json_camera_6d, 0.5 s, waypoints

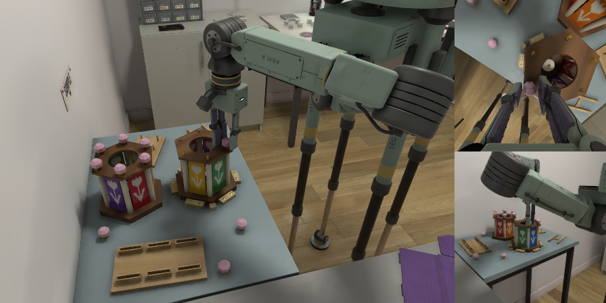R -2 -30 821, 0 81 59, -77 -38 52, 31. Base. Camera 617, -1 -81 -59
{"arm": {"position": [-0.002, -0.030, 0.821], "rotation": [-0.640, 0.456, -0.618, -0.768, -0.377, 0.518], "gripper": 0.031}, "base": [0.000, 0.000, 0.000]}

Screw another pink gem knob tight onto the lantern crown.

{"arm": {"position": [-0.001, -0.030, 0.822], "rotation": [-0.104, 0.589, -0.801, -0.995, -0.054, 0.089], "gripper": 0.000}, "base": [0.000, 0.000, 0.000]}
